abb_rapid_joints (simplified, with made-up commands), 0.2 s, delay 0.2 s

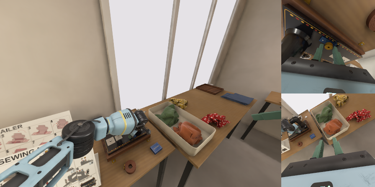R joints 132 96 -89 128 -86 78 22, 376 -409 1249, 66 17 -73, 24 -97 -1, 30. L joints 88 0 -103 50 -112 81 -66, 586 74 892, 21 31 -93, -84 55 0, 31. Torso joints 508. Base. Camera 118 2 1463, 89 2 -45, 2 -100 0
T_ROB_R: MoveAbsJ [132.3,95.6,-88.6,128.5,-85.9,77.7,21.7], v10, fine, tool0;
T_ROB_R: g_MoveTo 29.6;
T_ROB_L: MoveAbsJ [88.3,-0.4,-103.0,49.8,-111.8,80.6,-66.5], v10, fine, tool0;
T_ROB_L: g_MoveTo 31.3;
Set_torso [507.8];
Set_base [0.0,0.0,0.0];

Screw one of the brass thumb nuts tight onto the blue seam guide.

T_ROB_L: MoveAbsJ [86.4,-9.0,-100.8,31.3,-108.9,85.6,-56.6], v400, fine, tool0;
T_ROB_L: g_MoveTo 20.6;
Set_base [-0.1,0.0,0.0];
